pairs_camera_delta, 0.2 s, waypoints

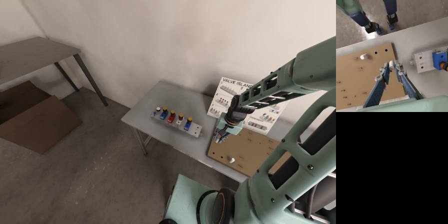R 287 152 640, 1 65 76, -88 -36 31, 18. Base. Head 24 50. Camera 694, 0 -64 -77

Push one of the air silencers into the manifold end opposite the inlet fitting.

position x=-24 y=-34 z=+30 rotation rx=+0.4 ry=-0.1 rz=+0.1 grip=-9 | base forward=+0 left=+0 turn_left=+0.0
